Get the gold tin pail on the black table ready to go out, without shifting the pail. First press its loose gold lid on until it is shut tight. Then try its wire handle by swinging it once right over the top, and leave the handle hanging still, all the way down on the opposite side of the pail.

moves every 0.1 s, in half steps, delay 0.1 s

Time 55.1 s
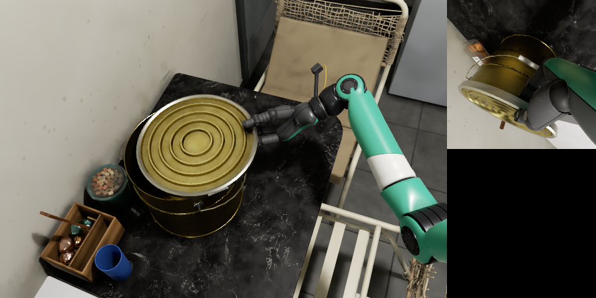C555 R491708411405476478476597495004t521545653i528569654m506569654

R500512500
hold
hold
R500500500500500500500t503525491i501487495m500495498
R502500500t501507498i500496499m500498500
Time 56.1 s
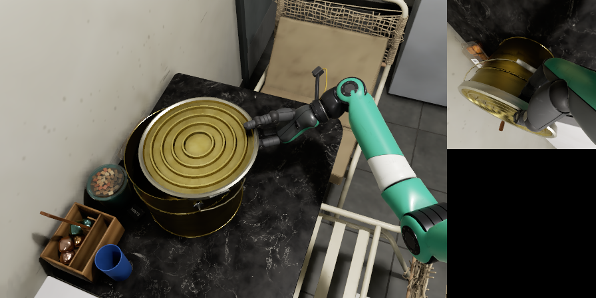C555 R492711411405476478476597495009t521542654i528571654m506571654

R547498509t500490500i501513500m500513500
R549488507502502494500i502514499m500511500
R542480502503500486500i502508500m500506500
R528472494505500482500t501499499i501501500
R512468491505500480500i500498501
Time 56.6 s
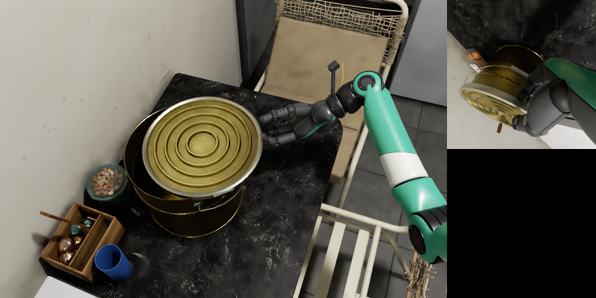C555 R503709413404481479481598496032t521533654i530585654m506584654

R502480492503498486500
hold
hold
R500498500500500500500
hold
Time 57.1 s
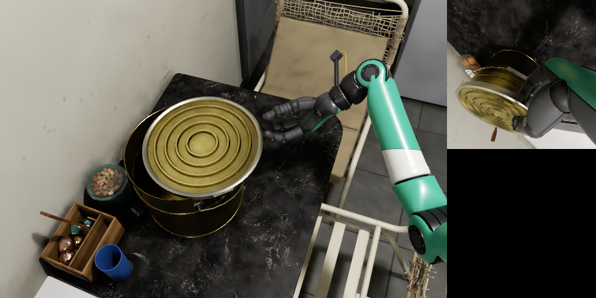C555 R504705411403491478491600498030t522533653i530584655m506584654

R500500498
R501500488500504500500
R503498478500510500500
R497498478500510500500
R487500483500508500500
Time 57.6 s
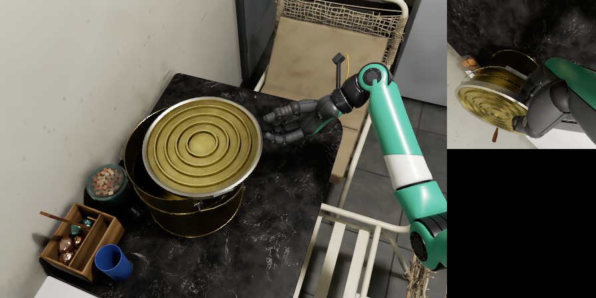C555 R505705409402492482492600499030t522533653i530583655m506584654

R475500487
R465500492
R462498494
R466498494
R470500496
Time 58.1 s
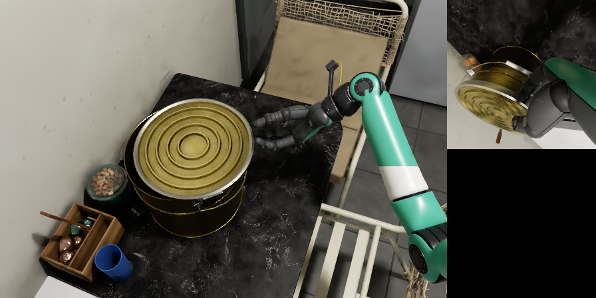C555 R497705406401492486492600499030t522533653i530583655m506584654

R478500497
R488500497
hold
hold
hold
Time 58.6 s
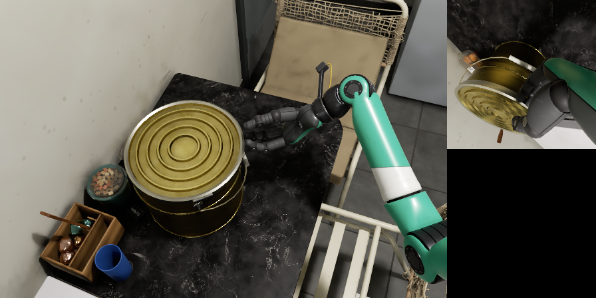C555 R492705405401492486492600499030t522533653i530583655m506584654

R494500502
R490500503
R490498503
R492498502
R494500500
hold
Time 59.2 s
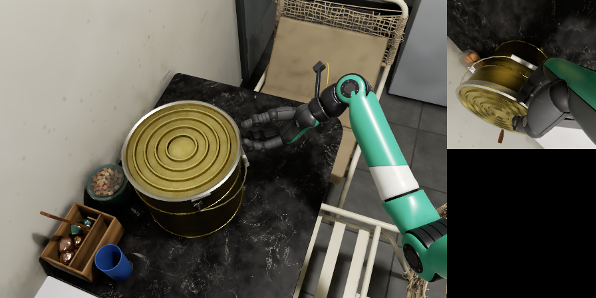C555 R490705406401492486492600499030t522533653i530583655m506584654

hold
R500500500
R500498500t500501501i500497500m500498501
R508484504504498500500t500503501i500495500m500496501
R516472507512496497500t500504500m500495500
R515470511527488490500i500497499m500498499
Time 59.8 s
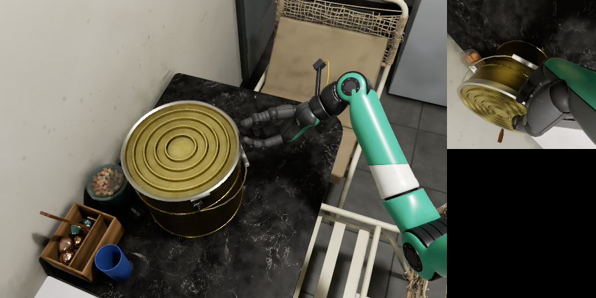C555 R491703406402492484492600501026t522534654i530580655m506581655

R507470516541480488500t500510497i500494498m500496498
R497468518549476485500t500501500i500499500m500499500
R489470515553472483500t500505499i500497500m500498500
R477472511555468483500t501507499i500495499m500497500
R468474508555464483500t500498501i500502501m500500501
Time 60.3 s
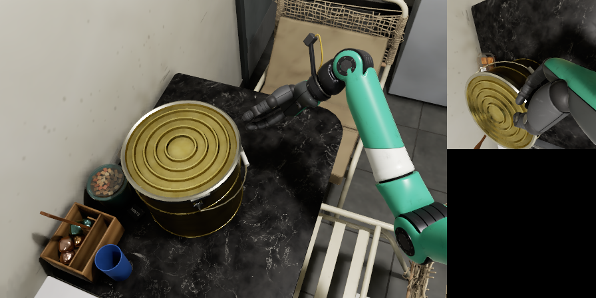C555 R492696409408517465501590543015t522541652i530575654m506577654

R462478504553464483500i500504501
R456482499551464483500
R450488495551462483500m500501500
R446492493549460481500
R443496489547458481500
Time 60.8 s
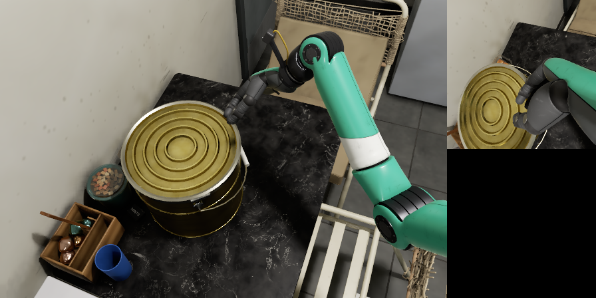C555 R480693409430554452490558580019t522538653i530578655m506578655

R439500488547456481500
R439504486547456479500
R439506484545456479500
R439506482543456479500
R439508480545456479500
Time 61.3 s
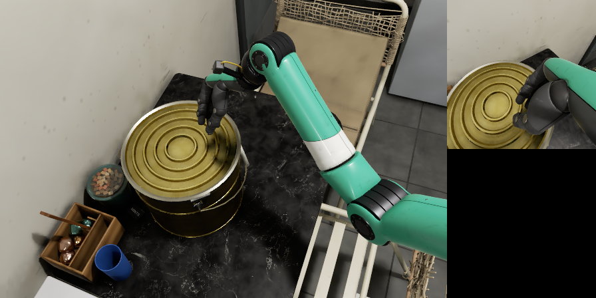C555 R465695406465585460460525588019t522538653i530578655m506578655

R439508478545456477500
R443508477543456477500
R447508479537460478500
R455510483533464480500
R469516486523474487500
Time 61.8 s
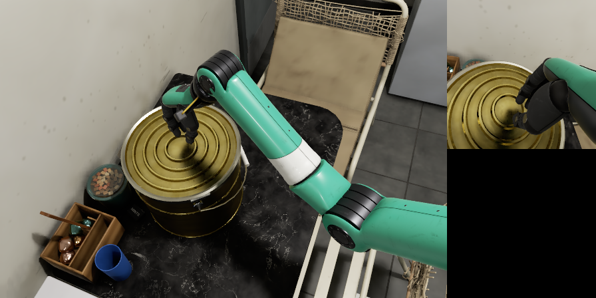C555 R450698401497599489429506570019t522538653i530578655m506578655

R483520491514486493500
R494514496
hold
hold
R500500500
R500502500
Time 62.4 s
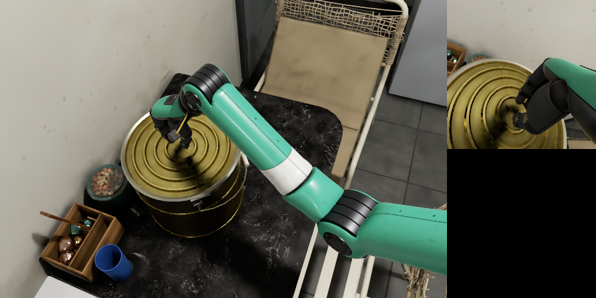C555 R447701400503600498423504564019t522538653i530578655m506578655

R500514500
R500524500
R498528500
R500528500
R502534498
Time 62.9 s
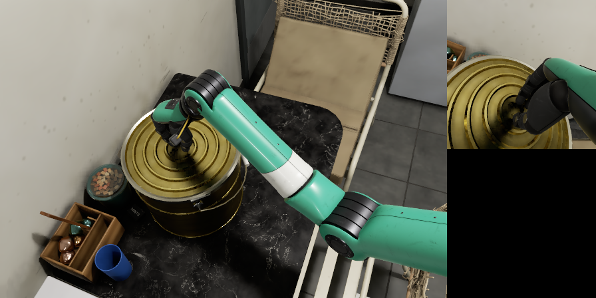C555 R447705401502600498423503564018t522538653i529576654m506577654

R502544496i500503501
R504556496m500502500
R504566496i501504501
R506568496i501505501
Rt500501500i501506502m500502501
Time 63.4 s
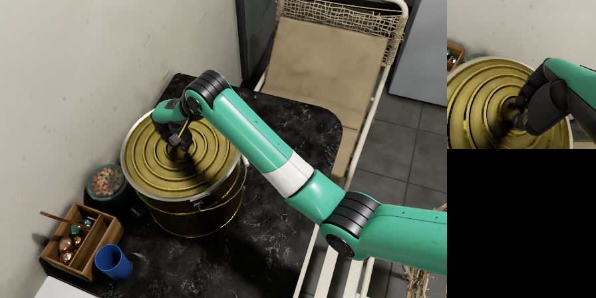C555 R446705401501600498423502564019t522537653i530575653m506577654

Ri501507502
hold
Rt500503500i500504502
Rt500507499i500501500m500500501
R506564494t500508498i499500500m500499500
R508542494t500506499i500502500m500501500
R508518494t500501500i500506501m500504501
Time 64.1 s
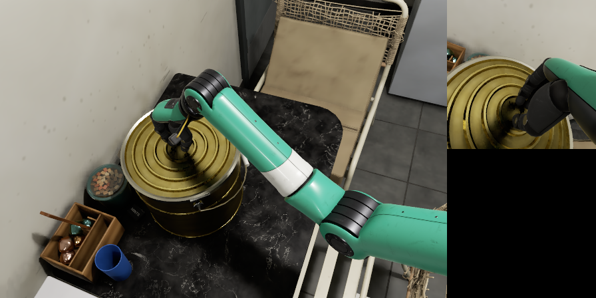C555 R446705401502600497423503564019t522537653i530575653m506577653

R512494499500496500500t500496500i500508501m500506501
R517472509496492502500i500507502
R530458530488482509500
R549464547481472515500
R568478558477466521500
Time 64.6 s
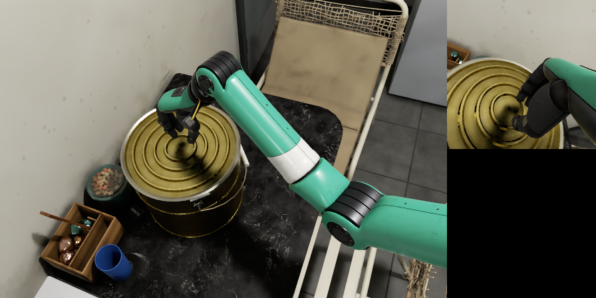C555 R452700405498600491416503555030t521533653i530584655m506583654

R578484562478462529500
R586492559478466539500
R589500557481472545500
R587512551483480551500
R583520545485488555500
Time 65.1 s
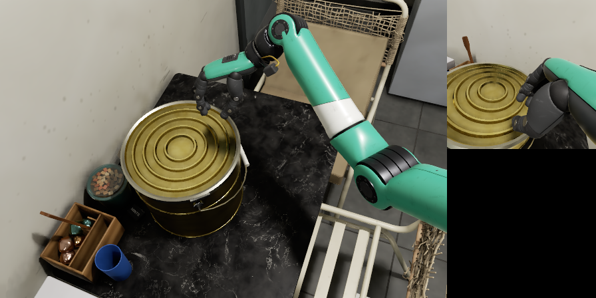C555 R473697419471591470406479528030t521533653i530584655m506583654

R576534538487498555500
R568548530489506555500
R557564519491514555500
R547578509491522551500
R536594500491530547500
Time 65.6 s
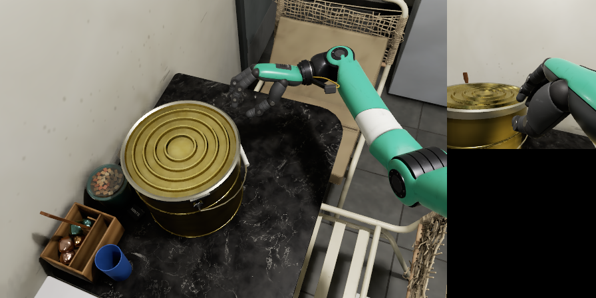C555 R490709427429561465430438534030t521533653i530584655m506583654

R526604492490536541500
R517606485492538531500
R511600483491536523500
R505580484493530514500
R501556490496522506500
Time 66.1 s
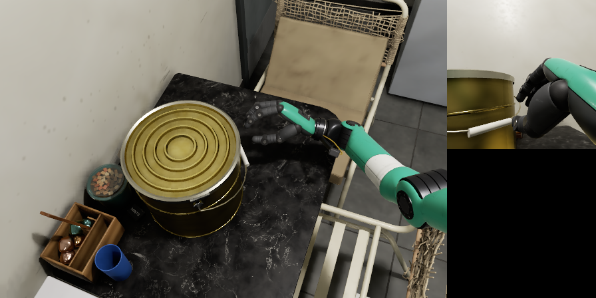C555 R494734425406533489467425557030t521533653i530584655m506583654

R502530494498512502500
hold
hold
hold
R482502495
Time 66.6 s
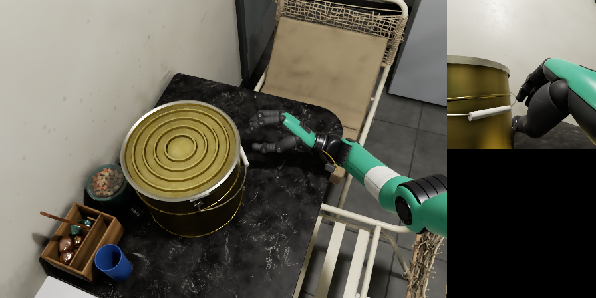C555 R495740424405531496473425560030t521533653i530584655m506583654

R461502488
R455500487
R463496490
R480484495504498500500
R498472498508492500500
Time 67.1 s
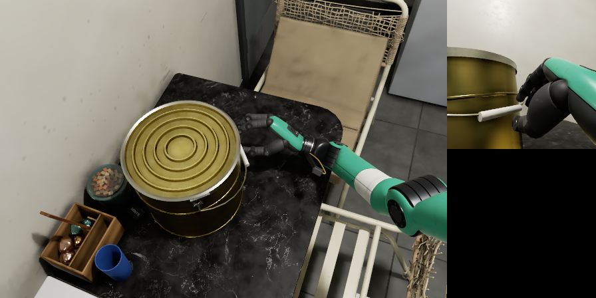C555 R485739422405531496473425560030t521533653i530584655m506583654

R508458502508486500500
R514446505508482502500
R516438507508480506500t501500501
R514436507506480506500
R508436502510478501500
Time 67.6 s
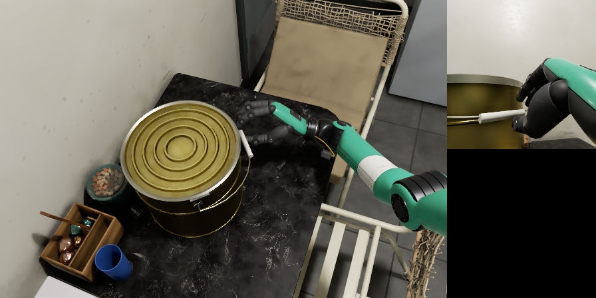C555 R488725422406530484466420549031t521532653i530584655m506583654

R500432496516474499500t500501500
R490432493522470495500
R483432489527466490500t501502500
R481432485531464486500
R477430483531464484500
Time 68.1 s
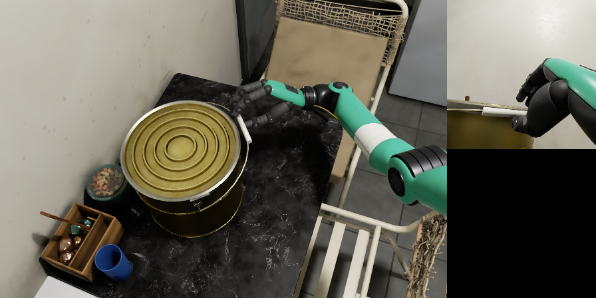C555 R487708420415541467452415520031t521533654i530584655m506583654

R471430482531464482500t501501499
R463432482531466480500
R455434481531468478500t500500499
R449434479533468476500
R443436477535470474500
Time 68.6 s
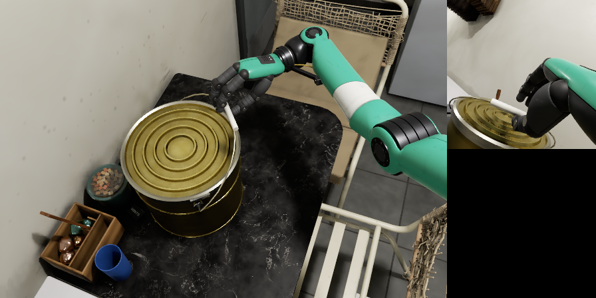C555 R478690414438567459436427477030t522533653i530584655m506583654

R436440476534474472500
R428446472534478472500
R422454469536482472500
R416464465538486472500
R412474465539488474500
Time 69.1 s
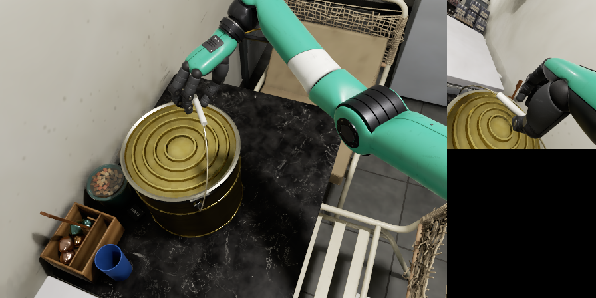C555 R459677408468592476429460442030t522533653i530584655m506583654

R412488467541492474500
R416500471543496473500
R416508469543498477500
R416516467545498481500
R418526463545496485500
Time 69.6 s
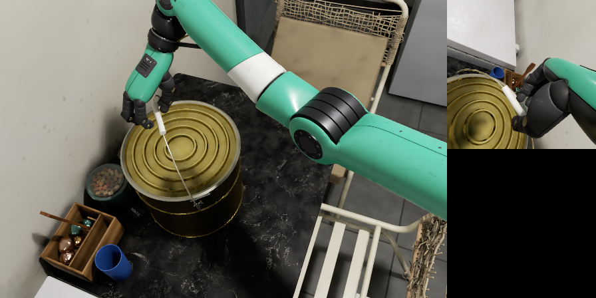C555 R436676400493599513428504430030t522533653i530584655m506583654

R421536455543492485500
R431546446543488483500
R442554441541486482500
R458562440537484482500
R471566442537480480500
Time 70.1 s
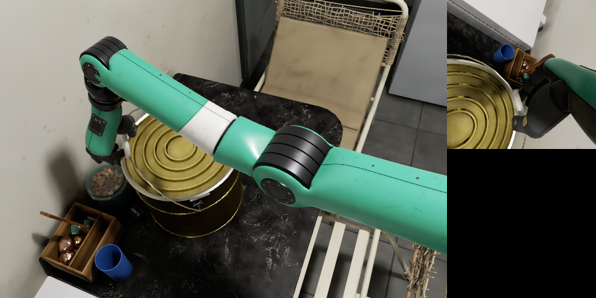C555 R418688388505586551440543433030t522533653i530584655m506583654

R479560449537478478500i500499499
R483552457537476478500
R487550457537474478500
R491550454535472476500t500500501
R500554462533470474500
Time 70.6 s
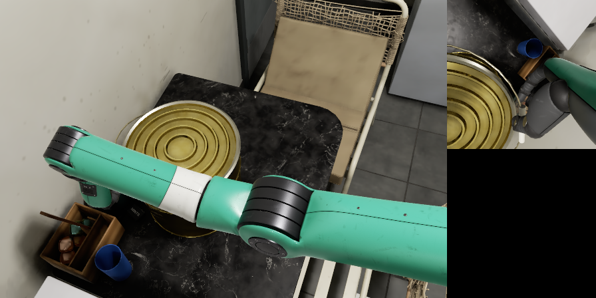C555 R412701376506561579468576444030t522533653i530583654m506583654

R510558469531470474500
R510556471531468474500
R510550467528468472500
R518550467522476473500i500500501
R528550468517484475500
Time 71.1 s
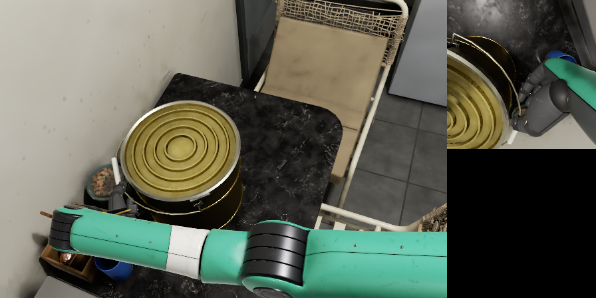C555 R414714368493536593504593464030t522533654i530583654m506583654

R539546476511492477500
R541536482507500482500
R535526486505502486500i500499499
R525518488503502488500
R516510493i501499499
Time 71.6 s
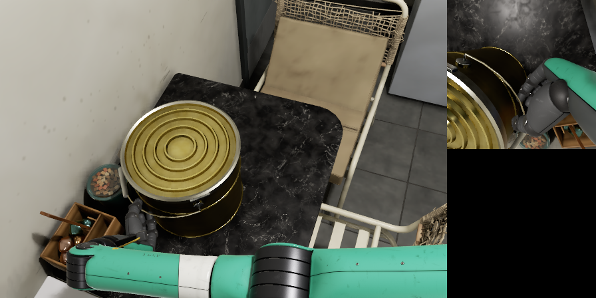C555 R423724362495529595523593473030t522533654i530584655m506583654

hold
Ri500499500
hold
R500500498t500497500i500501500m500502500
R495500490t500492500i500507500m500508500
R491502481500498502500t500486499i500515499m500513500
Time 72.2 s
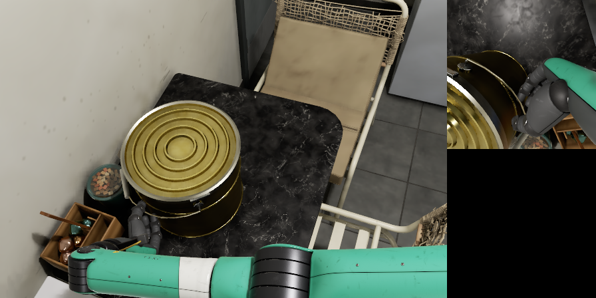C555 R424725361496529596524593473031t522533654i530584655m506584654

R491504477t500483500i500521499m500516500
R493502478498498502500t500482500i500520500m500517500
R492492474t500482500i500517500m500518500
R498484468502502498500t500482500i500514501m500518500
R504474464504506494500t500482500i500515500m500518500
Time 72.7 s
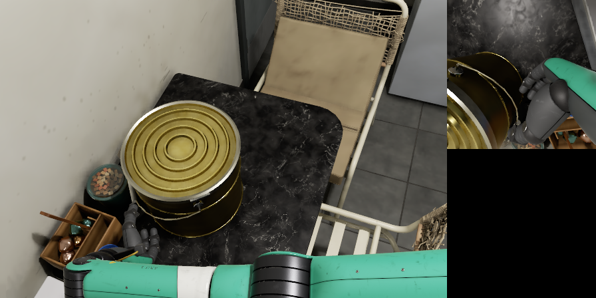C555 R422725355494530595523593472079t521509654i530610654m506607655

R510466463504508492500t500484499i500514500m500517500
R522460463505512490500t500489498
R532452464509516485500i500505499
R538448464511518483500
R540446462513518481500
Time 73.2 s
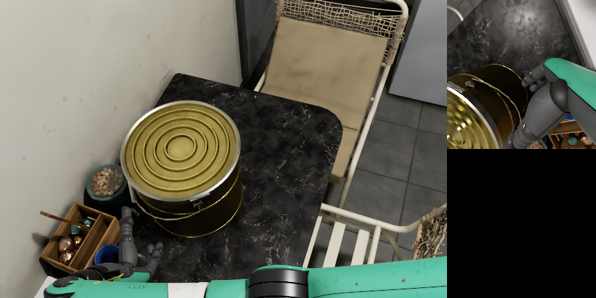C555 R427715345505525597529592475119t521487652i530629654m506630655

R538452466511518483500
R534458470509516485500
R527466478509514487500
R519474485508510492500
R512486491504506496500
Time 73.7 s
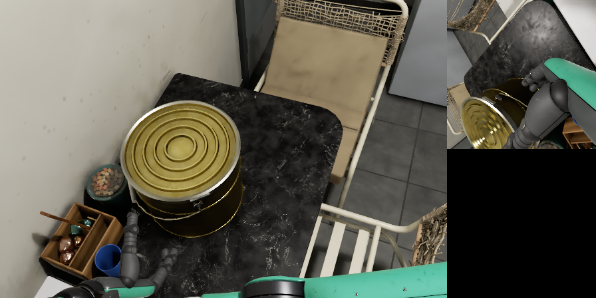C555 R436702336521514597539589478119t521487652i530630653m506630655

R506496498
hold
hold
hold
hold
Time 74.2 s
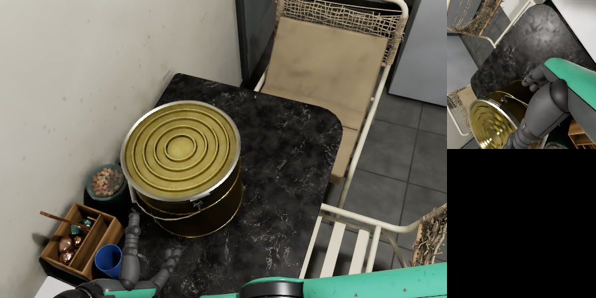C555 R438700335524512596540589479119t521487652i530630653m506630655

hold
hold
hold
hold
hold
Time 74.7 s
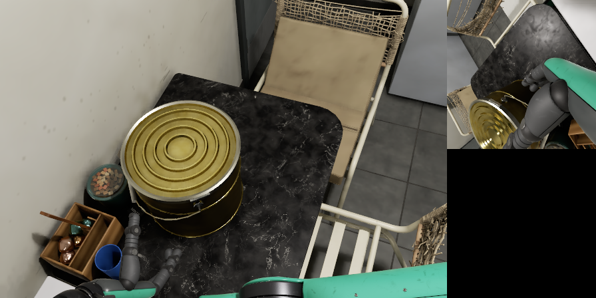C555 R438701335524512596540589479119t521487652i530630653m506630655

done
